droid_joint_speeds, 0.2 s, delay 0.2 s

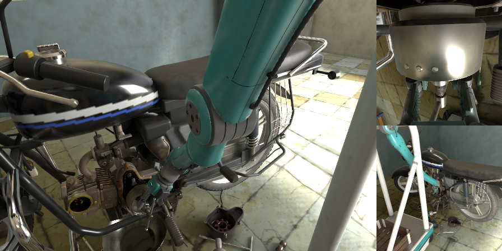R joints 20 21 26 51 -49 -37, 820 -46 378, 35 49 -79, -19 -79 -58, 29. Camera 257 211 1039, 65 -57 -49, -68 -73 -5

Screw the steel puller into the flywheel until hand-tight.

[0.00, -0.02, 0.06, -0.04, 0.00, 0.03, 0.58]
